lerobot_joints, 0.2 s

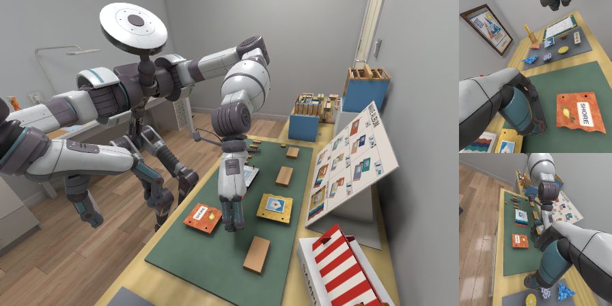R joints 130 73 -74 90 120 -86 -49, 697 -453 224, -1 0 -100, 34 94 -1, 77, tips 21 9 153, 30 107 155, 6 107 154. L joints 142 9 -109 84 88 -42 32, 796 -248 73, 0 0 -100, -65 76 0, 61, tips 20 -13 153, 30 -100 155, 6 -90 154. Torso joints 274. Camera 1048 -542 506, -54 65 -53, 80 60 -7
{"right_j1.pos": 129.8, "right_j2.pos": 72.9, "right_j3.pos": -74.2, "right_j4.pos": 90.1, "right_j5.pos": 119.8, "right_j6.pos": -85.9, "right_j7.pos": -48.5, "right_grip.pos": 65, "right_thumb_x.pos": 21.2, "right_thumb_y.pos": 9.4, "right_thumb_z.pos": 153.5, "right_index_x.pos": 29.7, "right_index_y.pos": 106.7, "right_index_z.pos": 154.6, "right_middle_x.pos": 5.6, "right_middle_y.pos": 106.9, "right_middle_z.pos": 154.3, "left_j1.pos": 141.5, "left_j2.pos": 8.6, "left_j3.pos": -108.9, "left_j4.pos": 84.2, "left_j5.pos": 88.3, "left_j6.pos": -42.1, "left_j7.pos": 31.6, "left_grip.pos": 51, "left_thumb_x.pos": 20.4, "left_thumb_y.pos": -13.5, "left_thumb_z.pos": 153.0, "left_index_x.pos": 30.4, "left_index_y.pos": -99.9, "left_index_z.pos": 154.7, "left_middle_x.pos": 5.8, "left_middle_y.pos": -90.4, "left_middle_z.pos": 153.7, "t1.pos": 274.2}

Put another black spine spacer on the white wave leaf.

{"right_j1.pos": 129.7, "right_j2.pos": 73.0, "right_j3.pos": -74.2, "right_j4.pos": 90.2, "right_j5.pos": 119.7, "right_j6.pos": -85.7, "right_j7.pos": -48.6, "right_grip.pos": 65, "right_thumb_x.pos": 21.2, "right_thumb_y.pos": 9.1, "right_thumb_z.pos": 153.5, "right_index_x.pos": 29.8, "right_index_y.pos": 106.2, "right_index_z.pos": 154.7, "right_middle_x.pos": 5.6, "right_middle_y.pos": 107.1, "right_middle_z.pos": 154.3, "left_j1.pos": 142.7, "left_j2.pos": 9.2, "left_j3.pos": -110.1, "left_j4.pos": 85.9, "left_j5.pos": 86.9, "left_j6.pos": -41.8, "left_j7.pos": 35.5, "left_grip.pos": 39, "left_thumb_x.pos": 21.8, "left_thumb_y.pos": -25.0, "left_thumb_z.pos": 152.2, "left_index_x.pos": 29.9, "left_index_y.pos": -91.6, "left_index_z.pos": 154.0, "left_middle_x.pos": 5.8, "left_middle_y.pos": -90.6, "left_middle_z.pos": 153.8, "t1.pos": 276.1}
